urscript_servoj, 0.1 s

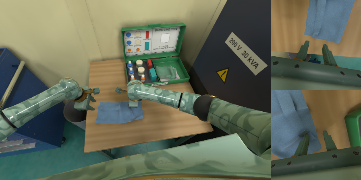R joints 40 15 -70 74 52 -81 5, 462 -67 24, 26 4 -97, 94 -23 24, 40. L joints 48 34 -73 86 79 -77 -33, 456 155 75, 10 -20 -98, -96 23 -14, 38. Torso joints 442. Base. Head -11 56. Camera 105 -14 687, 55 -11 -83, -20 -98 0
servoj([0.7026, 0.2548, -1.2250, 1.2917, 0.9071, -1.4118, 0.0866]) # right
rq_move(162) # right
servoj([0.8402, 0.5951, -1.2734, 1.5001, 1.3823, -1.3484, -0.5838]) # left
rq_move(167) # left
set_torso([0.442])
set_base([0.000, 0.000, 0.0000])
set_head([-0.1992, 0.9804])

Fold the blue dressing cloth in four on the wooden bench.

servoj([0.6993, 0.2645, -1.2250, 1.3019, 0.9075, -1.4163, 0.0884]) # right
set_base([0.000, 0.000, 0.0005])
set_head([-0.1977, 0.9802])
